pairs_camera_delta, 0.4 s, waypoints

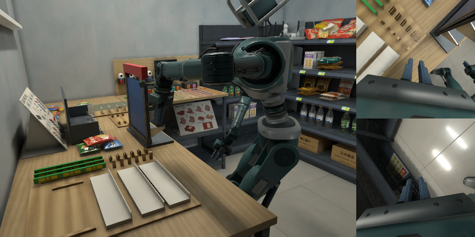R 236 252 1644, -44 74 50, 88 47 8, 17. L -80 5 1031, -16 88 45, 51 -32 80, 15. Base. Camera 1274, -4 -96 -28

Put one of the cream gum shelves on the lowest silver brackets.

R: position x=+0 y=+0 z=+0 | L: position x=+15 y=+118 z=-82 rotation rx=+1.4 ry=+24.6 rz=+9.7 | base forward=+0 left=+0 turn_left=+0.0
